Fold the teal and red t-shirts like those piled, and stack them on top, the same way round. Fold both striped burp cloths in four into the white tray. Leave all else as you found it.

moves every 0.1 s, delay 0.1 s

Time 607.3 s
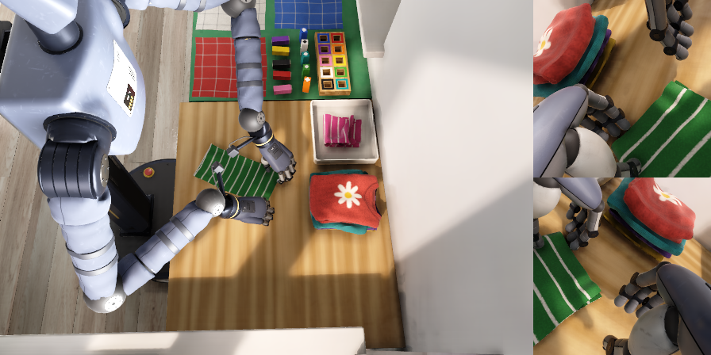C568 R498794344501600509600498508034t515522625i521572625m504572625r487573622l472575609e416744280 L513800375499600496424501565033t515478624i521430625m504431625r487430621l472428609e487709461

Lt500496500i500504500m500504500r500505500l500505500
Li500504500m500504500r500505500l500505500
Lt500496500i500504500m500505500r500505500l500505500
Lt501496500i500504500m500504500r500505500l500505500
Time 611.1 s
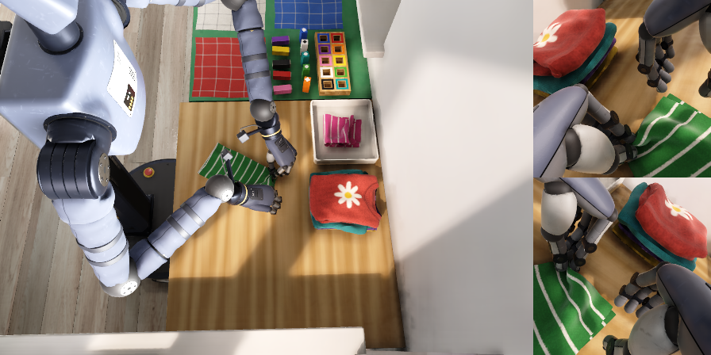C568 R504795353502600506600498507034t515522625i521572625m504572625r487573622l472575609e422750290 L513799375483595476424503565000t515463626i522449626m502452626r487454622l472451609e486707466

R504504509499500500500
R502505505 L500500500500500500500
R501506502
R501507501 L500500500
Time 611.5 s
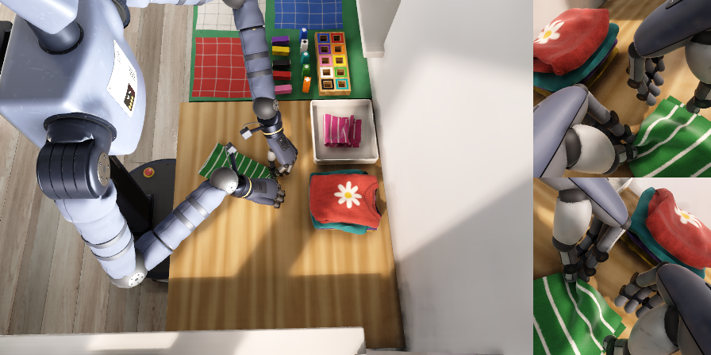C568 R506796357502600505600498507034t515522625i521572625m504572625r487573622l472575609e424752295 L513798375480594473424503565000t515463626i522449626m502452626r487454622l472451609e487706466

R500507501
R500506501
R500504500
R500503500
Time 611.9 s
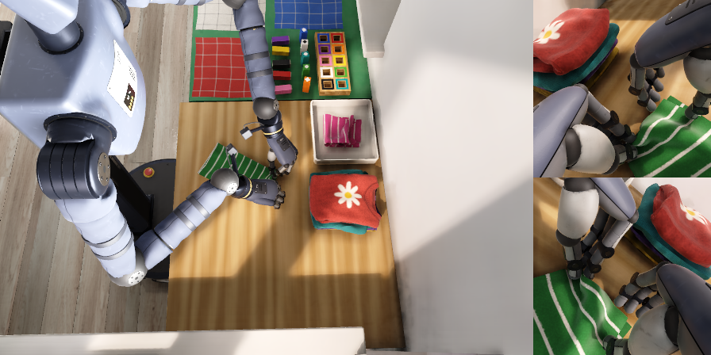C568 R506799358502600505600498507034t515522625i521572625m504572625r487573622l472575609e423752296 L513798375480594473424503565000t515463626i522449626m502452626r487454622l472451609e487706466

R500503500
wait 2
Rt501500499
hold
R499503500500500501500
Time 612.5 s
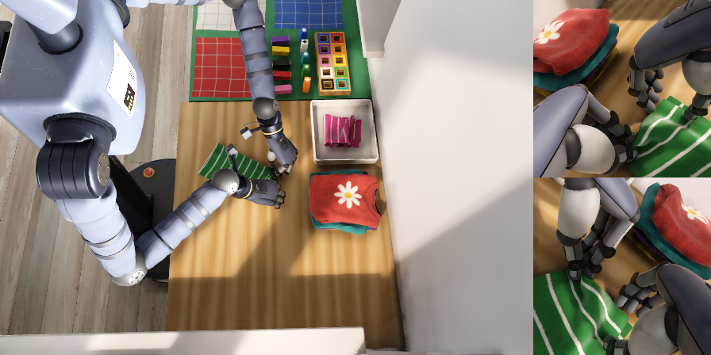C568 R506800358502600505600498507035t514522624i521572625m504572625r487573622l472575609e424752296 L513798375480594473424503565000t515463626i522449626m502452626r487454622l472451609e487706466

R499502500499500503500t501500500
Rt501498500m500501500r500499500l500499500 L500500500
R500502500t501502500i500498500m499500500r500495500l500495500
Rt501507499i500496499m500498500
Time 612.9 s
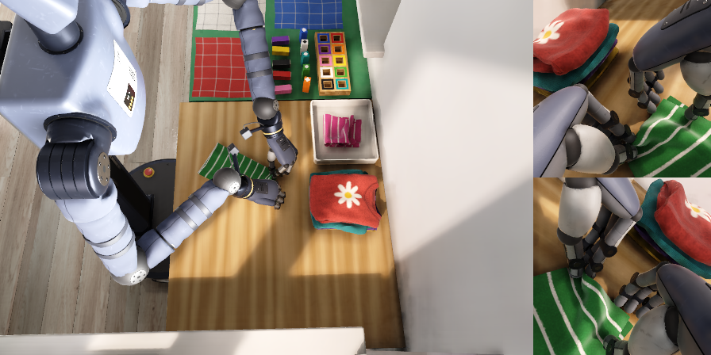C568 R506800358499600504600501507035t515522623i521572625m504573625r487572622l472574609e425752296 L513798375480594473424503565000t515463626i522449626m502452626r487454622l472451609e487706466

Rt501510499i500495499
Rt501508499m500498500r500498500l500498500
Rt501509498i500495499m500497499r500498500l500498500
Rt501517495i499490498m500493499r500497500l500497500
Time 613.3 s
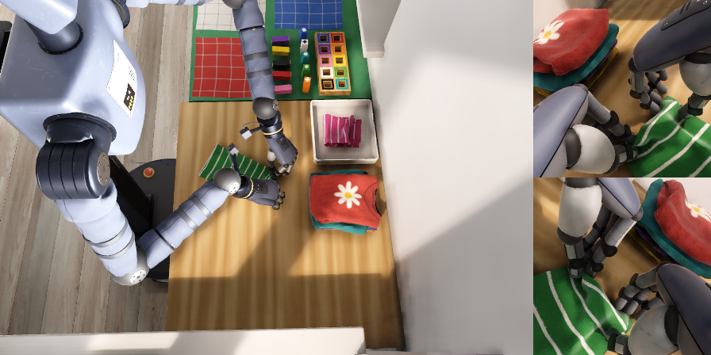C568 R506800358499600504600501507023t516531623i521567624m504570625r487567622l472569609e425752296 L513798375480594473424503565000t515463626i522449626m502452626r487454622l472451609e487706466

Rt502523491i499486496m500491498
Rt502519493i499488497m500492499r500497500l500497500
Rt501513495i500490498m500494499r500496500l500496500
Rt501513495i500488497m500495499r500495500l500495500
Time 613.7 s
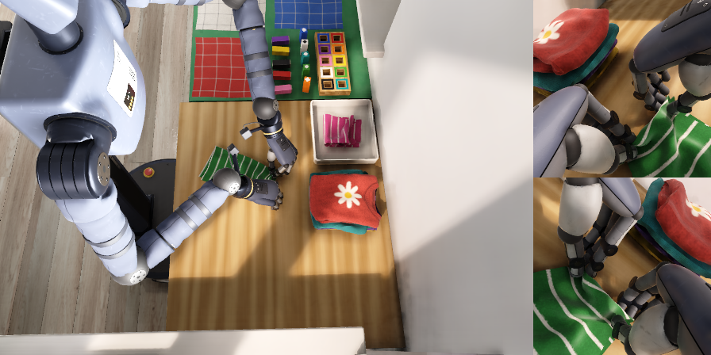C568 R506800358499600504600501507001t517545619i520560623m504562623r487564622l472566609e424752296 L513798375480594473424503565000t515463626i522449626m502452626r487454622l472451609e487706466

Rt501515494i500487496m500494499r500495500l500495500
Rt502516493i499486495m500493498r500496500l500496500
Rt502517492i499485495r500497500l500497500
Ri499484495m501492498r500497500l500497500
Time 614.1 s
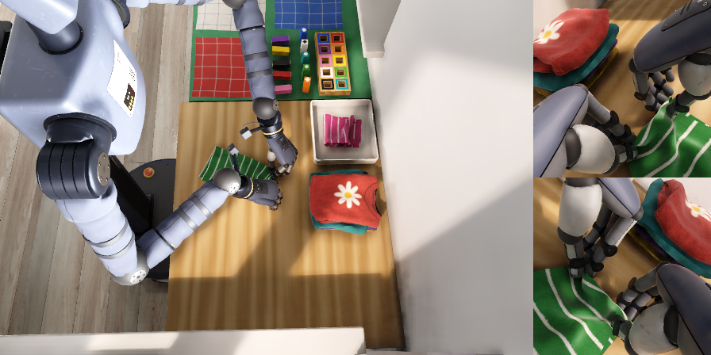C568 R506800358499600504600501507000t517545620i521560624m504560624r487558622l472560609e424752296 L513798375480594473424503565000t515463626i522449626m502452626r487454622l472451609e487706466

Ri499484494
Rt502519491i499483494m501492497r500498500l501498500
Rm500492497r500498500l501498500
Ri500482493
Rt502520490m500491496
Rt502521490r500499500l500499500
hold
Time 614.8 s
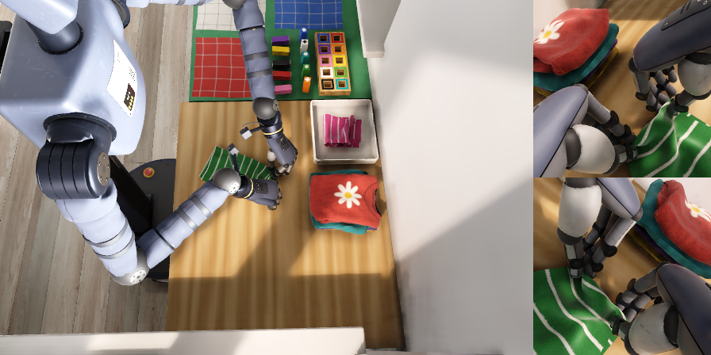C568 R506800358499600504600501507000t518545621i522560625m503558625r487553622l473555609e425752296 L513798375480594473424503565000t515463626i522449626m502452626r487454622l472451609e487706466

Ri498481493
R500499500r500499500l500499500 L500499500
R500496500501500499500 L499497500
R499494500t502522489i499480492m501491496r500499500l500499500 L499496501500501499500
R498492500501500498500 L499494501501501498500
R498491500502500498500l500499500 L498493500501500498500
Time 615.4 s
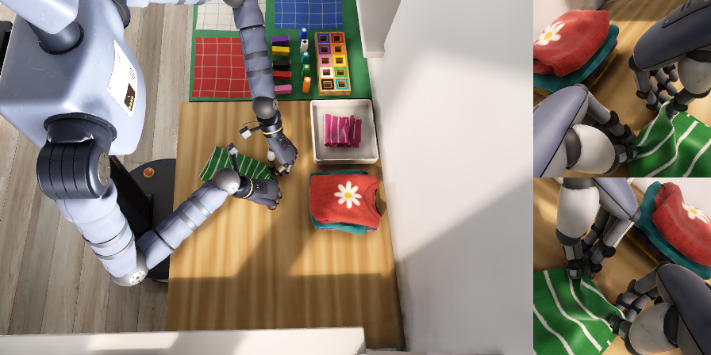C568 R506799358500600505600500507000t517545621i521560626m503557625r487552622l473554609e424752296 L513798375480594473425503566000t515463626i522449626m502452626r487454622l472451609e486706466

R498490500502500498500r500499500 L497492500500500498500
R497488501502499498500e499498494 L496491502501501498500
R496487501501499497500e498498493 L496489503501501497500
R495486502502499497500 L495487502501500496500
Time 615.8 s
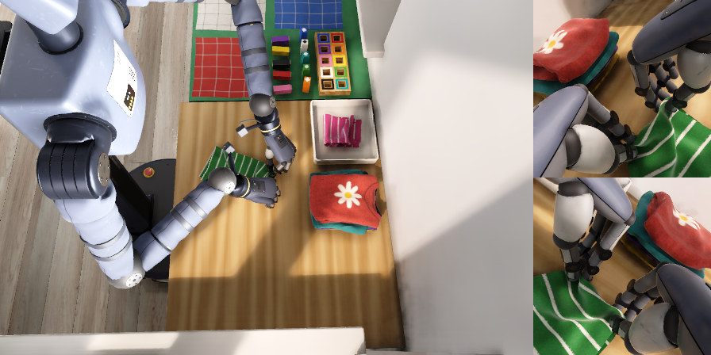C568 R505794358503600508600497508000t518545621i522560626m504557625r487551622l473553609e423751294 L512794376483595474425504566000t515463626i522449626m502452626r487454622l472451609e486705469

R494485502502499498500 L494485502501500496500e497496510
R493484502502498498500 L493484503501501495500e498494509
R493484502502498497500 L494484503501501495500
R495489501i498479492 L496489502501500497500
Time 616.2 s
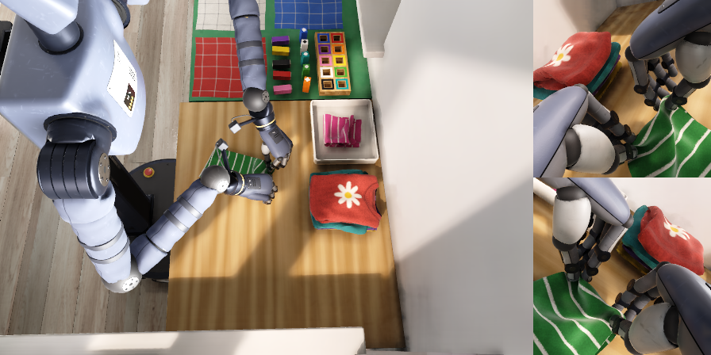C568 R502788359507599511599492509000t518545621i522560626m504557625r487551622l473553609e421750291 L510788377489596476426508567000t515463626i522449626m502452626r487454622l472451609e484703473

hold
Rm501491497
hold
Rt501523488m501491496r500499500l500499500
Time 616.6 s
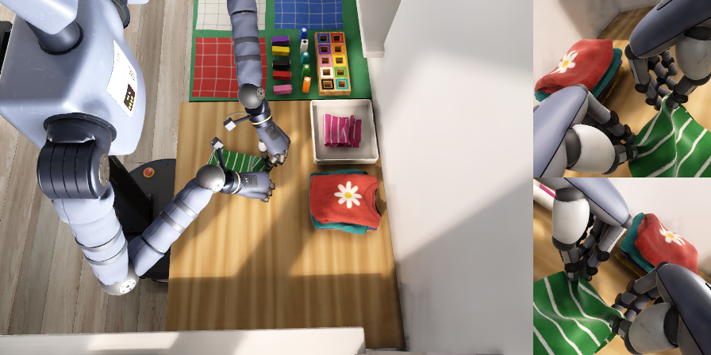C568 R501785359508599512599490510000t518545621i522560626m504556625r487551622l473553609e420750290 L509785377492597477426510567000t515463626i522449626m502452626r487454622l472451609e484703475

Ri498479491
hold
hold
hold
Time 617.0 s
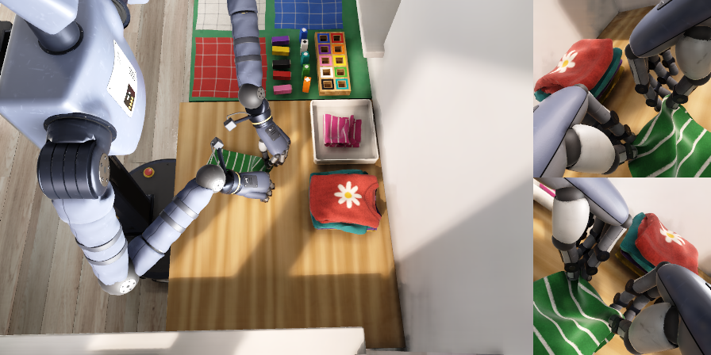C568 R501785359508599512599491510000t519545621i525559626m504556625r487550622l473552609e420750290 L509785377492597477426510567000t515463626i522449626m502452626r487454622l472451609e484703475

R500492502500499499500 L500492503500500499500
R500483504 L500483505499499498500
R500480505499499498500 L500479506
R500480506499498498500 L500480506499499499500
R501481506 L501480506499499498500
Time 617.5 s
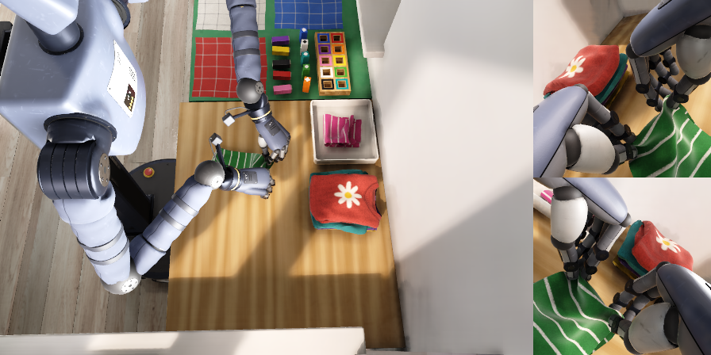C568 R501780361510599512599489511000t519545621i525559626m504556625r487550622l473552609e421750291 L509780379494597476426512566000t515463626i522449626m502452626r487454622l472451609e483700478

R502481506500498499500 L501481507500498498500
R503481507499498498500 L501481508500498498500
R503481507499498498500 L501481508
R502482508499498498500 L502481508499499499500e497486510
